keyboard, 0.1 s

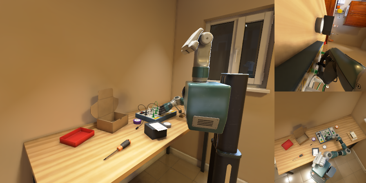R 207 396 1198, -81 52 26, -34 -4 -94, 0, tips 15 37 105, 18 58 108, 6 46 63, -11 43 56, -22 42 51. Base. Camera 453, 0 16 99, 100 -2 0

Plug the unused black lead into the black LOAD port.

> f1
